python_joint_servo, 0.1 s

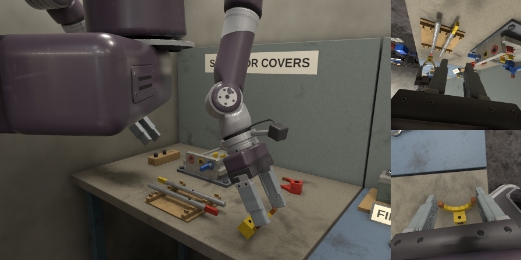R joints 27 65 16 125 -127 36 47, 206 -378 73, -24 -40 -89, -86 50 1, 71. L joints -15 69 16 65 -120 -56 34, 466 -87 141, -26 -67 -69, 92 -40 4, 31. Torso joints 850. Camera -311 -296 345, 97 10 -22, 11 -99 -1
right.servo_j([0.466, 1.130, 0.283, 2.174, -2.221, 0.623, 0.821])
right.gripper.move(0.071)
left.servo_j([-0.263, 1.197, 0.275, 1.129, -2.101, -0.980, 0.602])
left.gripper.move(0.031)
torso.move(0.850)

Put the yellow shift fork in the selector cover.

right.servo_j([0.355, 1.076, 0.255, 2.225, -2.110, 0.618, 0.755])
right.gripper.move(0.061)
left.servo_j([-0.264, 1.194, 0.277, 1.132, -2.099, -0.978, 0.599])
